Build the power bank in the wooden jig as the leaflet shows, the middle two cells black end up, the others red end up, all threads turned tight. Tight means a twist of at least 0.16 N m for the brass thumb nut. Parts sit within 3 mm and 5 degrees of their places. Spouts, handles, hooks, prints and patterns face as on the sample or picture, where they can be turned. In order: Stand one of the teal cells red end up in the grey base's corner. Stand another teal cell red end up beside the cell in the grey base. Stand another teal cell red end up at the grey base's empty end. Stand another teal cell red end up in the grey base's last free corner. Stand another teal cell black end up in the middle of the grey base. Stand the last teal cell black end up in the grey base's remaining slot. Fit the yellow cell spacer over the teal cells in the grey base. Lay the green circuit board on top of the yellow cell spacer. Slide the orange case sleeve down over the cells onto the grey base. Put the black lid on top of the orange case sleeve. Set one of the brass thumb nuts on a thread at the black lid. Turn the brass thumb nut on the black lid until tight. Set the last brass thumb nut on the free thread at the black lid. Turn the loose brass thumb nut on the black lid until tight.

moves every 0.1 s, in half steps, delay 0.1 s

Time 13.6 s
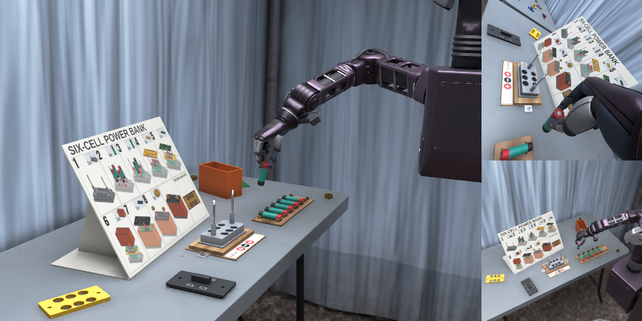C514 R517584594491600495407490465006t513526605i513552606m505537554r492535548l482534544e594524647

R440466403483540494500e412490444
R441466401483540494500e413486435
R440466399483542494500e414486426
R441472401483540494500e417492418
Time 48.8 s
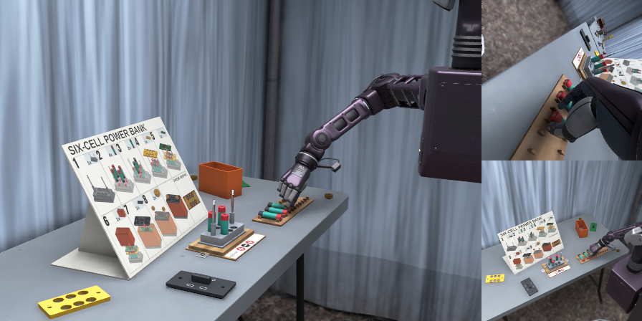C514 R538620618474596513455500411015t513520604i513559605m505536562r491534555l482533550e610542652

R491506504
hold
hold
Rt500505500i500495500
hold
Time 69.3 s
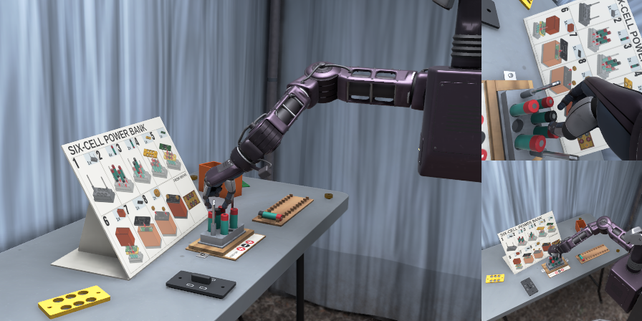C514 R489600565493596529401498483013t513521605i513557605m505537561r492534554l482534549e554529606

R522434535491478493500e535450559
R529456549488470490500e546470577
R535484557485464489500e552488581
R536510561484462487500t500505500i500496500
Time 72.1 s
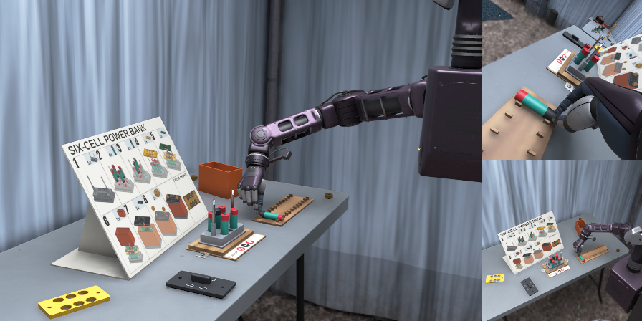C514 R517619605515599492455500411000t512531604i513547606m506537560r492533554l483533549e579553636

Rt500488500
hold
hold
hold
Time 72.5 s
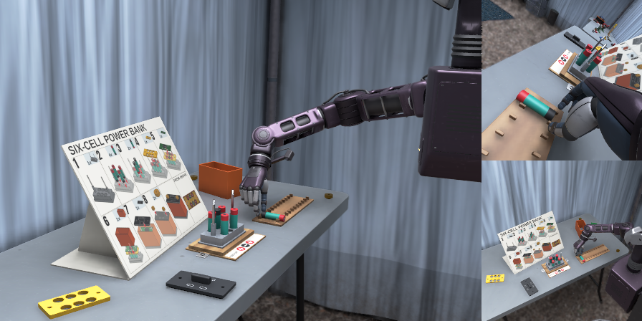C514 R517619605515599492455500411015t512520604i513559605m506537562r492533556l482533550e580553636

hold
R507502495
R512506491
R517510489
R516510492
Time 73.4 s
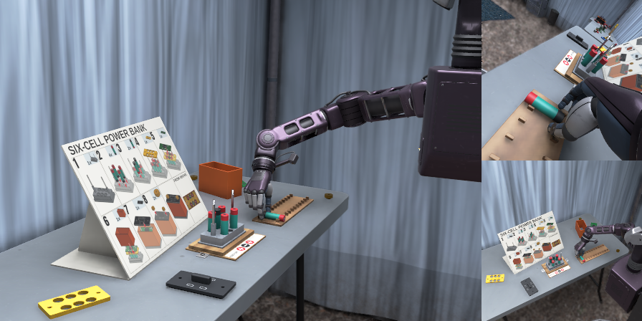C514 R520621604515599492455500411016t512519604i513559605m506537562r492533556l482533550e582554638

hold
Rt500505500i500496500
Rt500504500i500496500
Rt500504500i500496500
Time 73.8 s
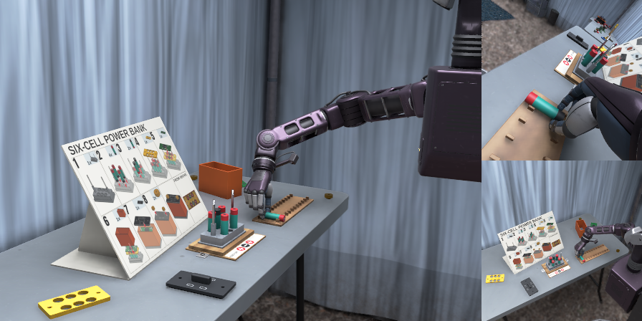C514 R520621604515599492455500411009t513524604i513555605m506537562r492533556l482533550e582554638

Rt500504500i500496500
Rt500501500i500499500
Rt500502499i500498499m500500499r500501499l500500499
Rr500501498
Rt500504499i500496499m500500498l500500498
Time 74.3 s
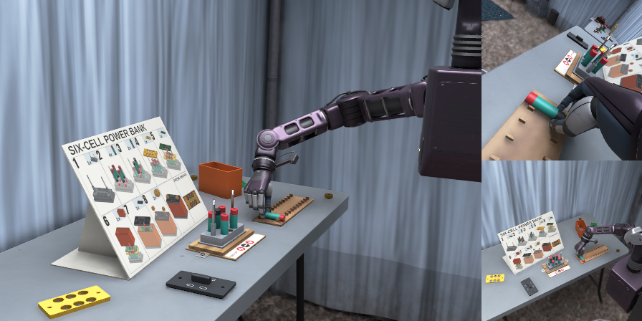C514 R520621604515599492455500411007t513525605i513553605m506537561r492534555l482533550e582554638

hold
Rr500500499
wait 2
R501488497
R501478497
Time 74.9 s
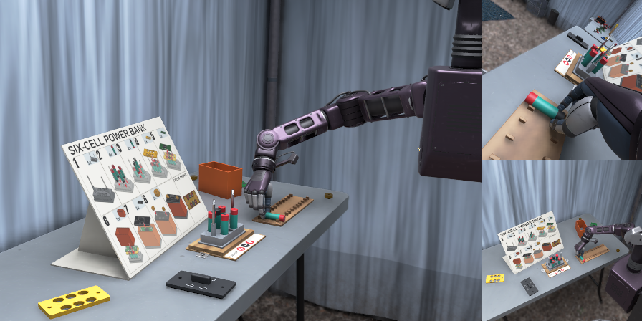C514 R520621604515599492455500411007t513526605i513553605m506537560r492534553l482533548e582554638

R503468497
R503466497
R505466496
R505466496
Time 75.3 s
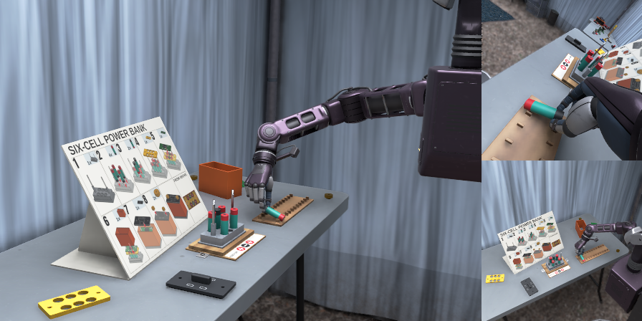C514 R521615603515599492455500411007t512526605i513553605m506537560r492534553l482533548e583551640

R507468495
R507472495
R505482496
hold
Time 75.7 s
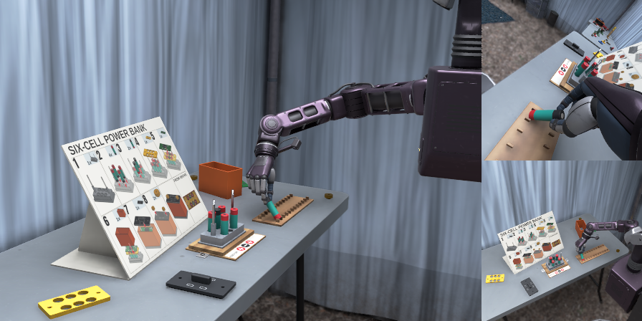C514 R522610603515599492455500411007t512526605i513553605m506537560r492534553l482533548e585548641

hold
hold
R499480496t501508498i501493498m500500499r500500499e496484501
R496460491503504501500t501509498i501492498m500500497r500500498l501501498
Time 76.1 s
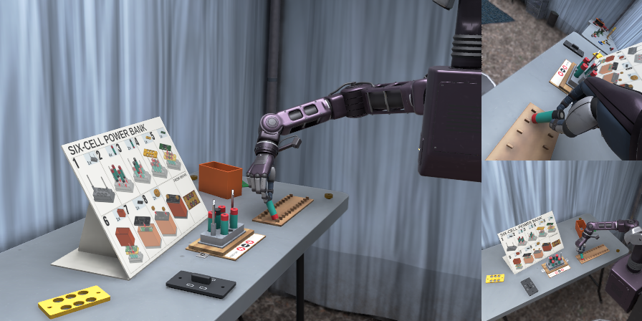C514 R521609603515599492455500411006t512526604i513553605m506537560r492534553l482533548e585547641

R489440476506512504500
R482436460509522507500m500500497r500500498
R473440446512532510500m500500497r500500498l500500498
R468448437515538511500r500500498
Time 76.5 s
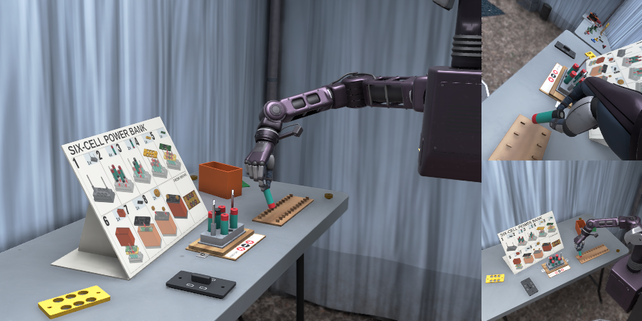C514 R519599598511599495446502416006t513527605i513553605m506537557r492534551l482534546e585541642

R464454434515538511500e471428479
R464454434515538511500e463424469
R467454436515540511500r499501499l500501499e459422460
R469454435516540513500e460432455
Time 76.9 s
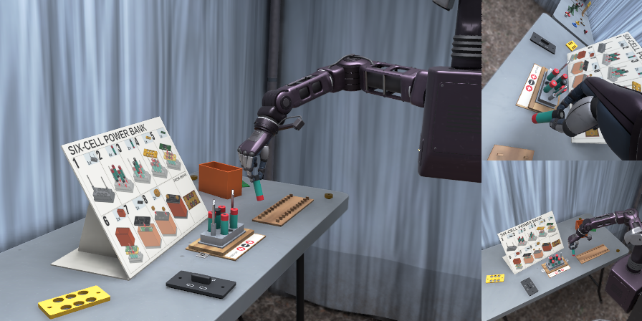C514 R511590585503600505425505434006t513527605i513553605m506537555r492534549l482534544e578525637

R467454436516540513500
R465454436514540514500
R465456436514540514500
R464460434516540513500
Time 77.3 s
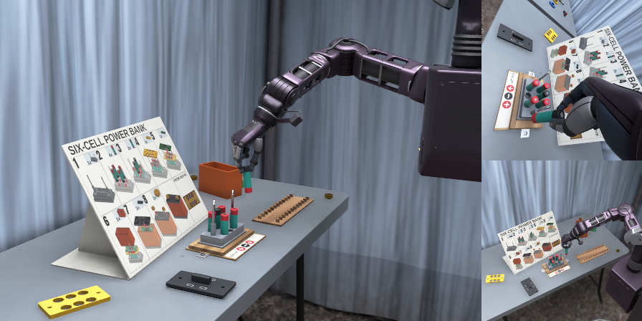C514 R505582575497599514412504453006t513527605i513553605m506537555r491535549l482535544e571517629

R464474434516540513500
R467494436515538511500e446488409
R474524448512530510500e453508422
R482548464509520507500e463524441
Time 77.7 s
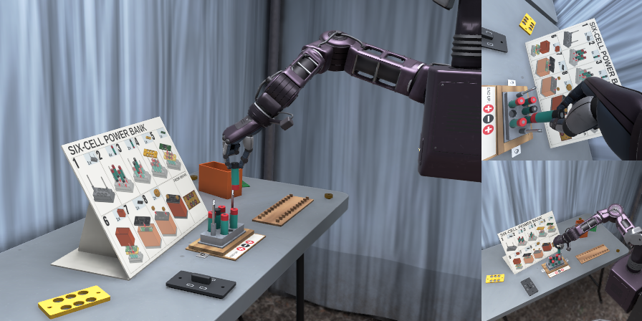C514 R498579562494596526402499479006t513527605i513553605m506537555r491535549l482535544e559513609

R491558482
R497550493501504502500
R501530497
hold
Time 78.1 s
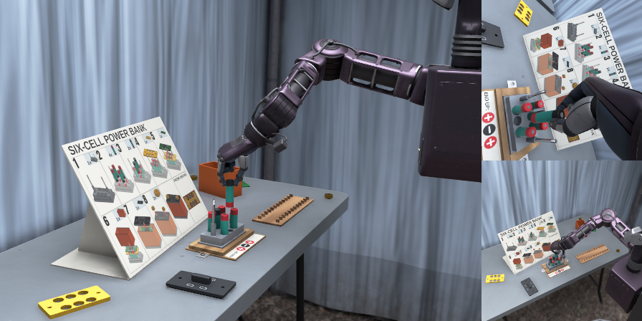C514 R497589560494596527401498484006t513527605i513553605m506537555r491535549l482535544e556519605

hold
hold
hold
R501514497504504500500
R501530497507508502500
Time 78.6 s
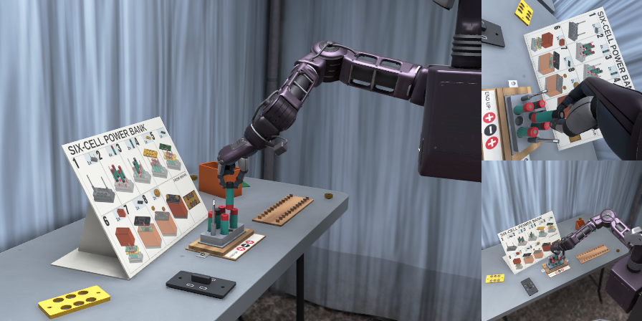C514 R497590560494596528401498484006t513527605i513553605m506537555r491535549l482535544e555520605

R503550497
R501556497
R502552499e494548500
R502540499e498542505
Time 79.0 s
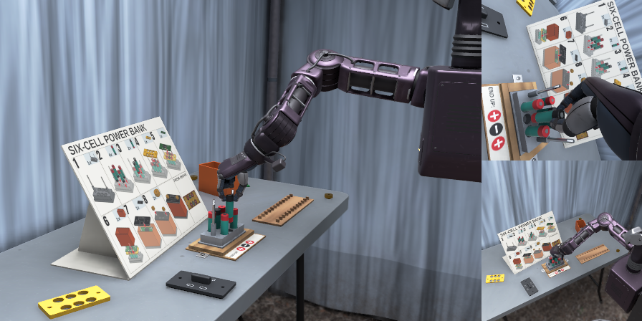C514 R496599560494595530401498487006t513527605i513553605m506537555r491535549l482535544e553527603

R504530499e500532504
R501524497e497526499
R501522497e496520501
R501518497e499514496
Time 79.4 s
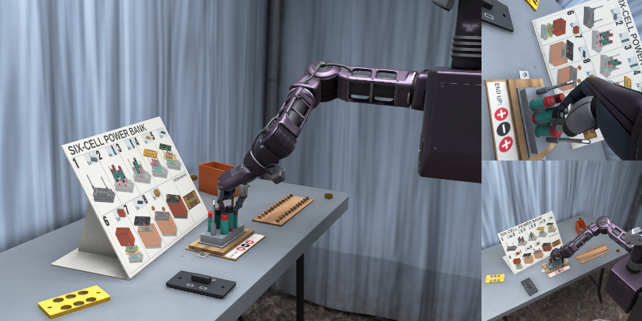C514 R497605560494595530401498487006t513527605i513553605m506537555r491535549l482535544e553533603

hold
R501504497
hold
hold
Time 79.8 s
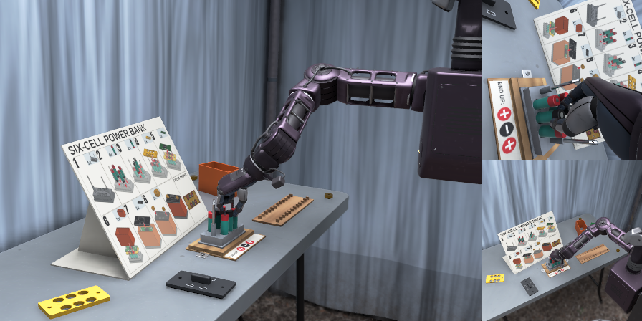C514 R497607560494595530401498487006t513527605i513553605m506537555r491535549l482535544e553534603

hold
Rt500504499i501496499
R502498499t500499500i500499500
Rt500498500i500502500
Rt500496500i500504500
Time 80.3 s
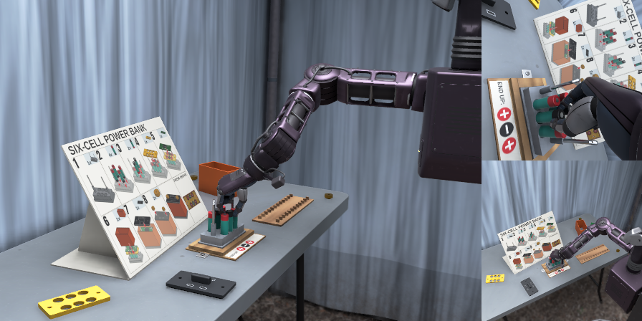C514 R497607560494595530401498487007t512525605i513553606m506537555r491535549l482535544e553534603

Rt500496500i500505500
Ri500503500
Rm500499504r500499503l500500502
R501490497m500500505r500499504l500500503
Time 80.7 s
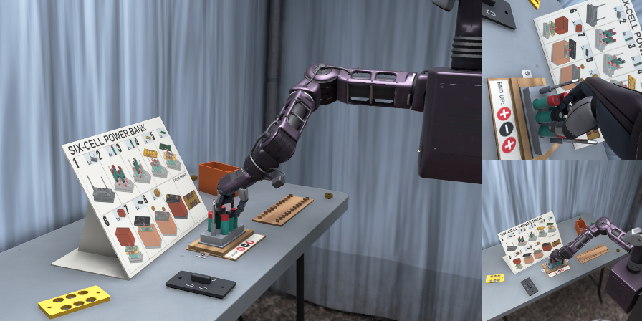C514 R497606560494595530401498487013t512521605i513558606m506537555r491535549l482535544e553534603

R501476497m499500505r500499503l500499502
R501454497m500500502r500500502l500499502
R502434499m500500502r500500502l500500501
R502422499m500500502l500500501
